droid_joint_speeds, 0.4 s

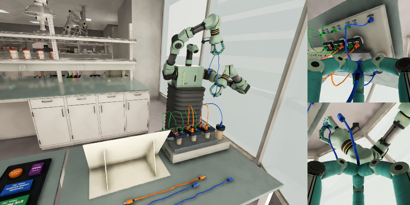R joints 141 6 -98 57 -67 122 91, 395 57 646, -14 39 -91, -30 86 42, 0, tips 0 -9 133, 6 4 133, -6 3 133. L joints 73 33 -48 120 -130 116 153, 445 56 328, 14 -50 -86, -30 80 -52, 8, tips 0 12 131, 9 -6 132, -11 -7 132. Torso joints 417. Base. Camera 1473 -668 658, -92 21 -33, 21 98 4

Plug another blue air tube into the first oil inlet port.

[0.00, 0.00, 0.00, 0.01, 0.00, 0.00, 0.01, 0.91, 0.000, 0.000, 0.000, 0.000, 0.000, 0.000, 0.000, 0.000, 0.000, 0.00, 0.00, 0.00, 0.00, 0.00, 0.00, 0.00, 1.00, 0.000, 0.000, 0.000, 0.000, -0.001, -0.002, 0.000, 0.000, 0.000, 0.000, 0.001, -0.013, 0.039]
